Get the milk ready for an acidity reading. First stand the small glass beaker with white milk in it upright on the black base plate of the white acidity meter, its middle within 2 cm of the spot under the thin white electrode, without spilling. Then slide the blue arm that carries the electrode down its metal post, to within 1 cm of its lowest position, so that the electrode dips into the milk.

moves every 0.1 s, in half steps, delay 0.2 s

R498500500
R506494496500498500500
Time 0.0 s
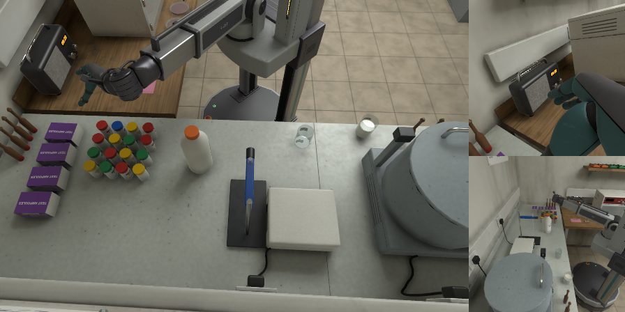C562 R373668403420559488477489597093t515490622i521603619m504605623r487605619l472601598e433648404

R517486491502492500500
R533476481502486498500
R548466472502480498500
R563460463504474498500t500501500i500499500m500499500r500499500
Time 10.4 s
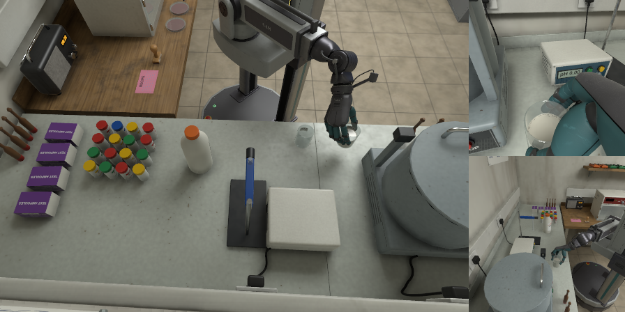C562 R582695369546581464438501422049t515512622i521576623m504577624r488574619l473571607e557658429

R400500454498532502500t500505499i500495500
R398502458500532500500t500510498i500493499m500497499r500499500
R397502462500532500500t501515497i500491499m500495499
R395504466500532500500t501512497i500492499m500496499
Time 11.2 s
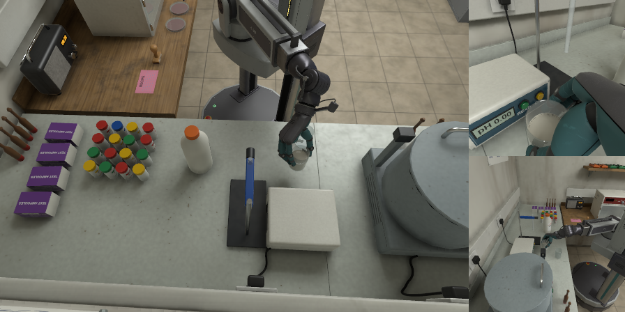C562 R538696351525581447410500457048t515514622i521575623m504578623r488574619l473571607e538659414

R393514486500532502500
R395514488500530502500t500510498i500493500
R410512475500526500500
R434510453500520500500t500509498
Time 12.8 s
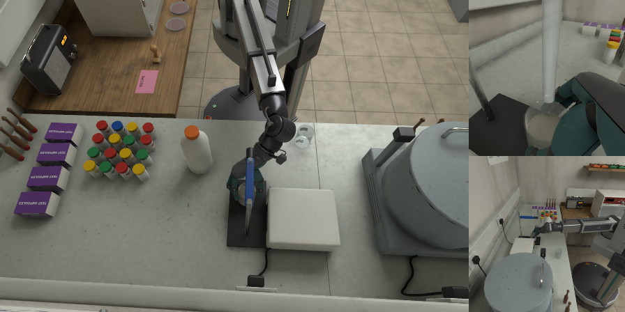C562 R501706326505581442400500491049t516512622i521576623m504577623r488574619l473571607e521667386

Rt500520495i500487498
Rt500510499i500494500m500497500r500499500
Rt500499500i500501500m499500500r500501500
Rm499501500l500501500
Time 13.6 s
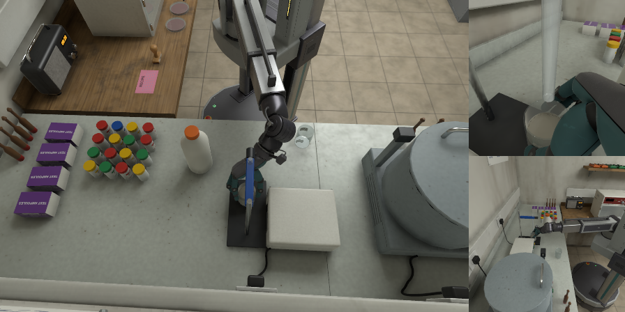C562 R502706326505581442400500491051t516512623i521578623m504579623r487575620l473572607e521667385

Rt500493500i500511500m500509500r500512500l500509499
Rm500508500r500512500l500512498
Rt499499500i500505500l499512497
hold
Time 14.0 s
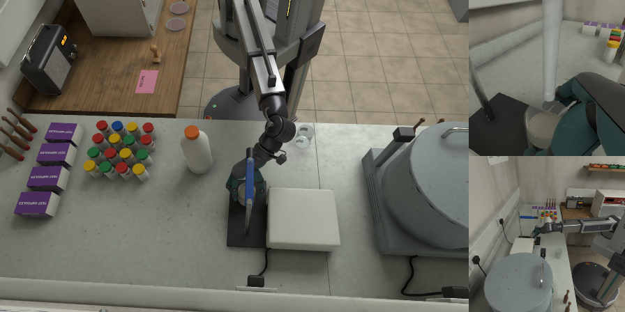C562 R502706326505581442400500491065t516506622i521586623m504586623r487583620l473579607e522667385

hold
R499496508t500499500i500501500m500501500r500502500l500502499
R500488520t500499500
R499480536t500497500i500503500m500503500r500504500l500503499
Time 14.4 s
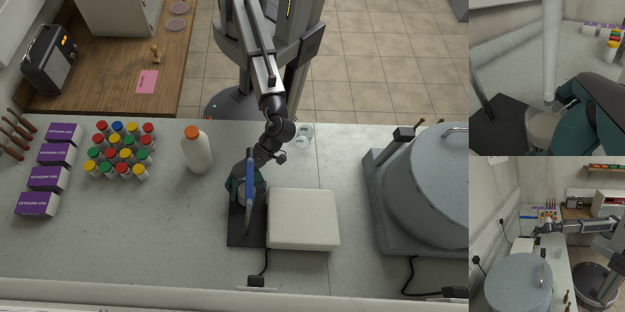C562 R502706326505581442400500491067t515506622i521589623m504589623r487588620l472589604e522667386

R496476550
R495466559500502500500t500498500i500503500m501503500l500502499
R497450558500504500500r500501500
R502434550500508500500t500503500i500497501m500497500r500497500l500497501
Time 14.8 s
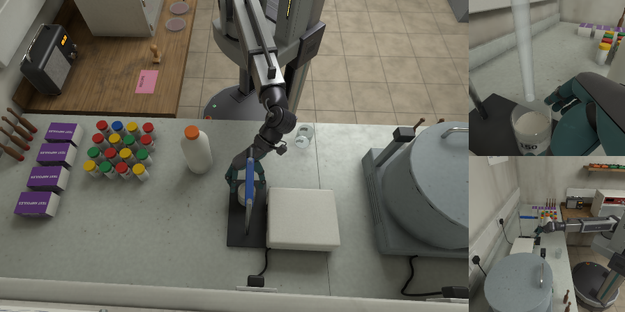C562 R502702335505581441400500491073t515503622i521591622m503591623r487592620l472592603e521663396

R509416539498510500500t500507500m500498500l500497501
R512406529498512500500t500502500i500499500m500499500r500499500l500499500
R512400523498514500500t500503500i500498500m500498500r500498500l500499500
R511400513498512500500t500505500i500495500m500495500r500496500l500496501
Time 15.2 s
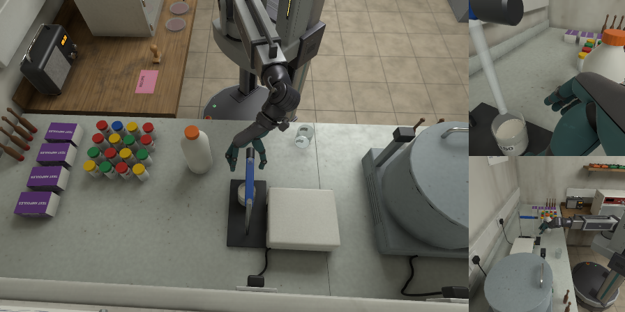C562 R503686345502580440400500497068t515507622i521589623m504590623r487590620l472590604e525649403

R508402501498510500500t500504500i500494500
R503414492t500504500i500494500m500495500r500496500l500497501
R501430486500504500500t500501500i500494500m500495500r500496500l500497501
R499448484t500504500i500495500m500495500r500495500l500497501
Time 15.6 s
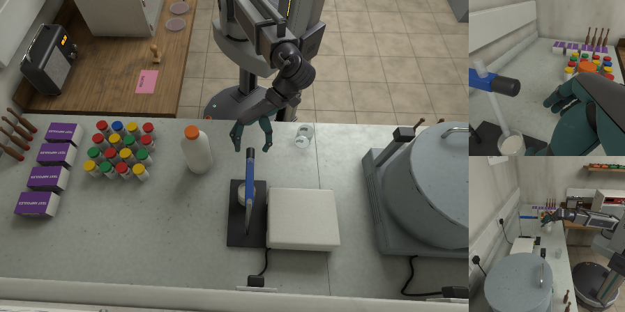C562 R506665347496580439400500506059t515511622i521584623m504586623r487587620l472586605e529632402

R497464484t500501500m500495500r500495500l500496501
R495480490t500502500r500495500l500496501
Rt500502499l500502500
Rt500503499l500500501
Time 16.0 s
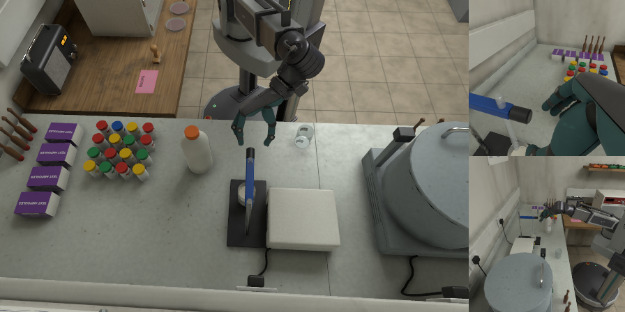C562 R506655344496580440400500507050t515514622i521579623m504580623r487581620l472582606e529625398

Rt500504499i500496500m500497499l500498501
Rt500499500i500499500m500499499l500501500
R498500494t500501501i500498500m500497500r500497500l500499500
R495500484t500502500i500498500m500499500l500496501
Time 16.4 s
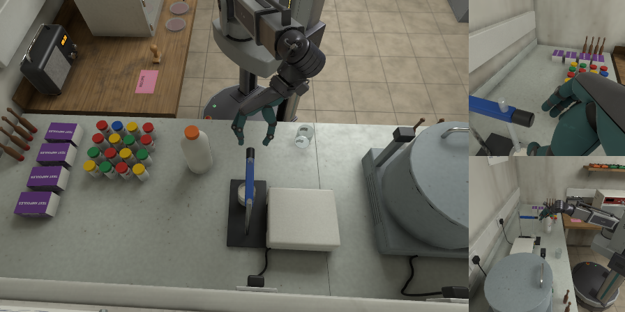C562 R506655344496580440400500507045t515517621i521577623m504577623r487578620l472581607e529625398

R494500474500502498500t501515497i500492499m500496499r500495500l500492501
R493502466t500501500i500498500m500498500r500497500l501500500
R494502468t499500501i500497501m500496501r500495500l501500500
R494500476t499500502i500499501m500497501l500497500
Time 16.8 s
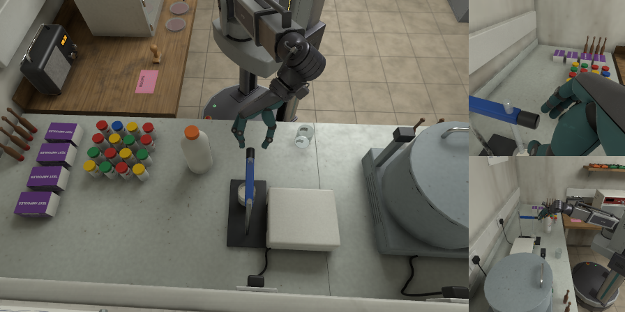C562 R505655340496580440400500508034t516524621i521572622m504575622r487574620l472576607e529625393

R495500486t500505500i500498500m500499500l500494501
Rt502520495i500490498m500494499
Rt500501500i500499500m500498500
Rt499497501i500501500r500498500l500498500
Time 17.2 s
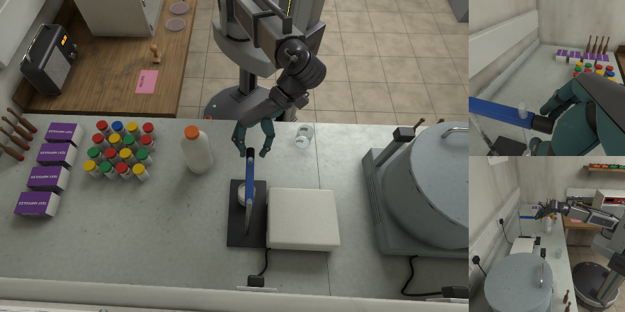C562 R505655336496580440400500508030t515526622i521570623m504572623r487570620l473574608e529625390

Rt499496502i500501500m500498500r500494500l500495500
Rt500502501m500495500l500492500
Rt500504500r500494500l500491500
Rt500505500m500501500r500495500l500497500
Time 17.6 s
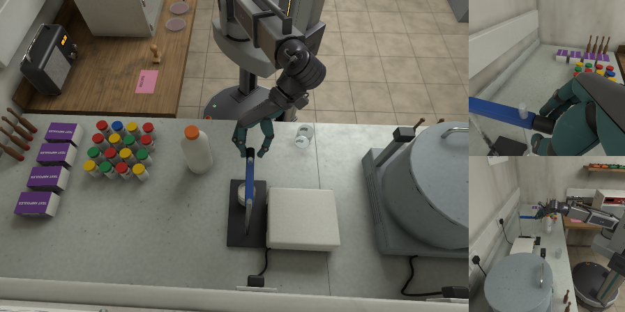C562 R505655336496580440400500508025t515528622i521569623m504569623r487567620l473569608e529625390

Rt500505500i500501500m500501499r500496500l500497500
Rt501507498i500497500m500496499r500500499l500501500
Rt503523489i499487497m500489497r500501500
Rt505536478i499477493m500485495l500501500
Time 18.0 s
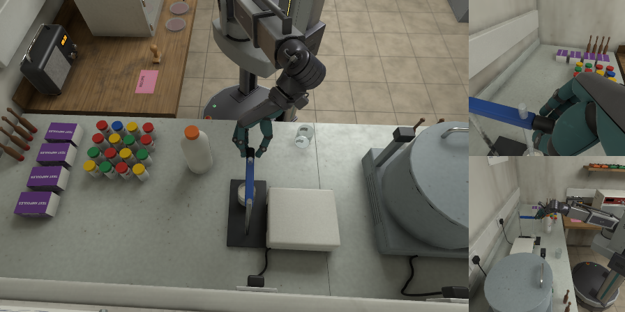C562 R505655336496580440400500508020t515534622i521569623m504569623r487561620l473563608e529625390

Rt506538474i499475491m501484493
R496500500t506538474i499475491m501482493l500499500
R496512500t506537475i500474491r500498500l500498500
R496526500
R496540500
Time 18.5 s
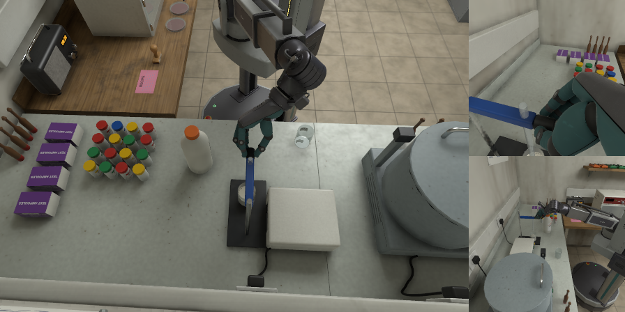C562 R505656335496579439400500507014t515538620i519567622m504567623r487562620l473564608e529626390

R496550498t505536477i497475492
R496558498t504535478i497476492
R496558498
R496554498t504533480i499477492m501483493
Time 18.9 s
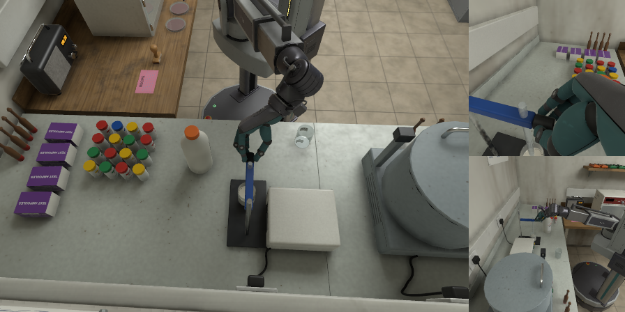C562 R505665336495579439400500508014t516538621i521567623m504567623r487560620l473562608e529634390

R496544498t504531481i498478493
R496536498t504530482i499479493
R498526498i500479494m500484494
R498520498
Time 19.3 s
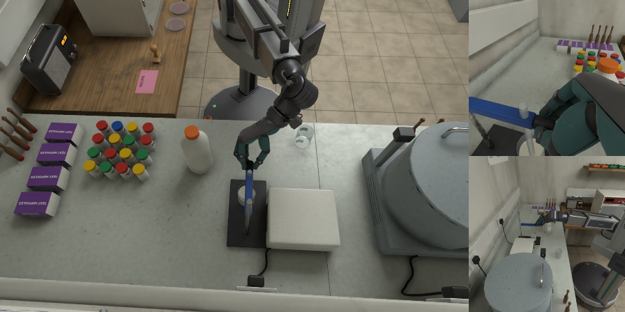C562 R505675336495579439400500508014t516538621i521566623m504567623r487560620l473562608e529643391

R498516498
hold
Rt503530483
Rt503529484
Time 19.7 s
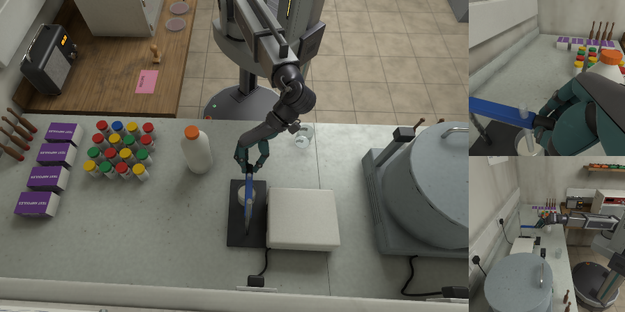C562 R505679336495579439400500508014t516538620i521567623m503567623r487560620l473562608e529645391

Rt503528485i499480494
Rt502522490i499485496m501488496
Rt500508497i500495499m500496499
Rt500500499i500501500m500501500
R498504498t500500499r500501500l500501500
Rt500499500i500501500m500501500r500502500l500502500
Rr500502500l500502500
Rt500498500i500502500m500503500r500504500l500504500
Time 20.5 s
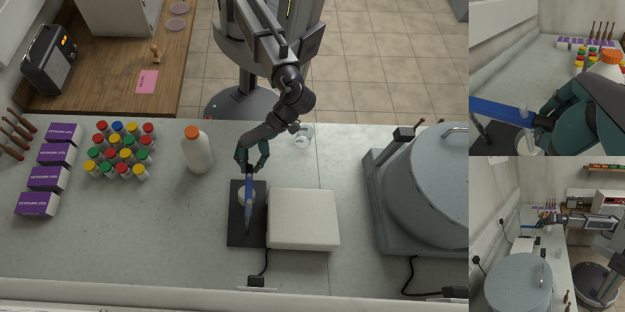C562 R505679336496579439400500508018t516536620i521569623m503568624r487561620l473563608e529645390

Rt500491501i500506500m500506500r500508500l500508500
Rt499487501i500509500m500505499r500510500l500510500
Rt499490501i500505500m501502499
Ri500500499m501499500
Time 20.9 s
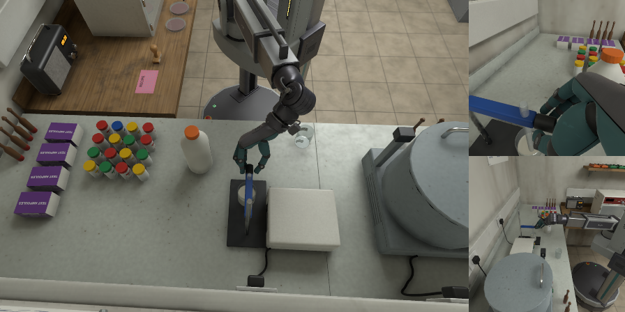C562 R505680335496580440400500508032t516528621i521575623m503573624r487569620l473571608e529646390

Rt500499500i500497500m501498500
R496500502t500498500i500499500m500501500r500502500l500502500
R497494512i500499500
R498486526t500498500i499500500m500502500r500502500l500502500
R499480542t500495500i500503500m500504500r500505500l500504499
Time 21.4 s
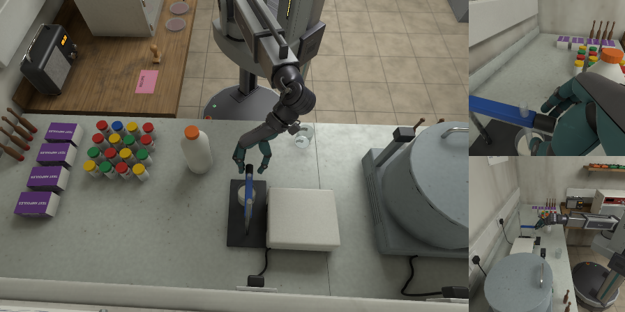C562 R505680336496580440400500508037t515522622i521575623m504573623r487574620l473576608e529645392

R500478552t500498500i500501500m500502500r500502500l500502500
R501476562t500495500i500504500m500504500r500504500l500504499
R501476568t500499500i500501500m500501500r500501500l500501500
R501476564t500496500i500504500m500504500r500504500l500504499
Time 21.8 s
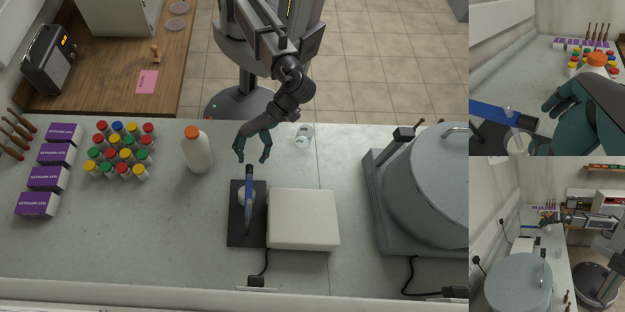C562 R506675345496579439400500507043t515519622i521576623m504577623r487577620l473579607e529642402

R500480554t500498500i500502500m500502500r500502500l500502500
R499486536t500495500i500505500m500505500r500505500l500505499
R498492524t500493500i500507500m500507500r500507500l500506498
R499496512t500492500i500507500m500507500r500507500l500506498
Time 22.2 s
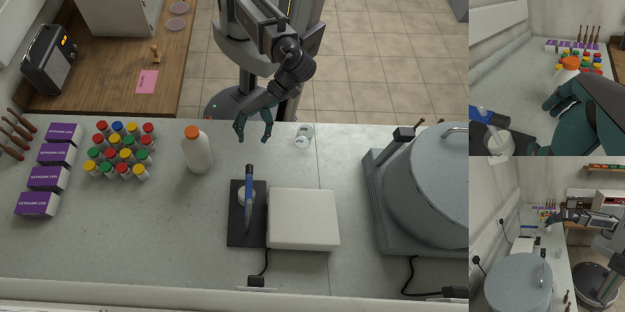C562 R506671358496579439400500507050t515515622i521580623m504580623r487580620l473582606e529639413

hold
Ri500502500
hold
hold
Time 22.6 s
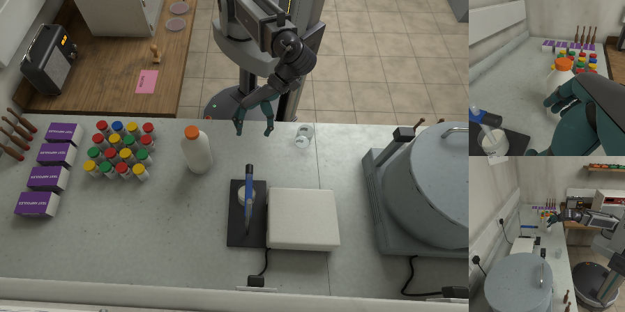C562 R507670361496579439400500508065t515507622i521588623m504587623r487588620l473588604e529639415

hold
hold
hold
hold
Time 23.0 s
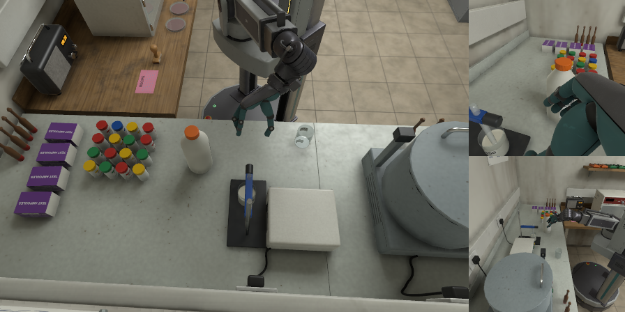C562 R507670361496579439400500508066t515507622i521588623m504588623r487588620l473589604e529639415

hold
hold
hold
hold
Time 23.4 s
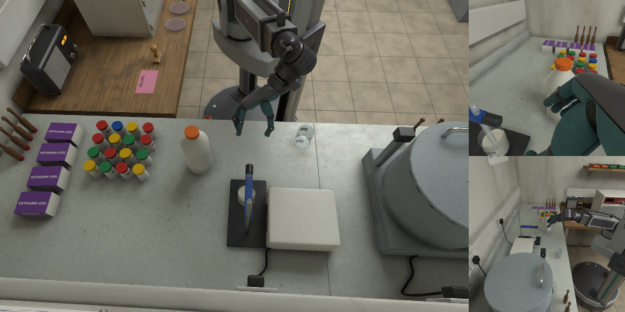C562 R507670361496579439400500508066t515507622i521588623m504588623r487588620l473589604e529639415

done
